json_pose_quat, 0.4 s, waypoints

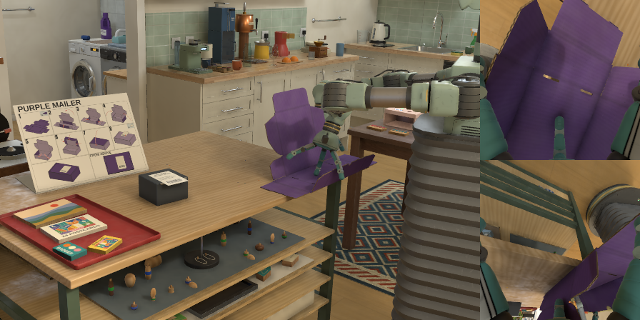R 611 -258 917, -3 31 -95, -91 39 15, 142, tips 0 -108 127, 95 55 129, -97 54 128. L 517 59 929, 19 38 -91, 74 56 38, 142, tips 0 112 126, 95 -55 128, -55 -33 145. Base. Camera -51 1967 1587, 39 -87 -30, -91 -42 3
{"right": {"position": [0.611, -0.258, 0.917], "rotation": [0.072, -0.536, 0.830, 0.139], "gripper": 0.142, "thumb": [0.000, -0.108, 0.127], "index": [0.095, 0.055, 0.129], "middle": [-0.097, 0.054, 0.128]}, "left": {"position": [0.517, 0.059, 0.929], "rotation": [0.004, 0.418, 0.882, 0.216], "gripper": 0.142, "thumb": [0.000, 0.112, 0.126], "index": [0.095, -0.055, 0.128], "middle": [-0.055, -0.033, 0.145]}, "base": [0.000, 0.000, 0.000]}

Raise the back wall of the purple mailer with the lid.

{"right": {"position": [0.562, -0.244, 0.915], "rotation": [0.028, -0.581, 0.812, 0.059], "thumb": [0.000, -0.109, 0.127], "middle": [-0.098, 0.059, 0.125]}, "left": {"position": [0.513, 0.066, 0.913], "rotation": [-0.018, 0.420, 0.876, 0.236], "index": [0.097, -0.057, 0.126], "middle": [-0.055, -0.046, 0.146]}, "base": [-0.001, -0.001, 0.000]}
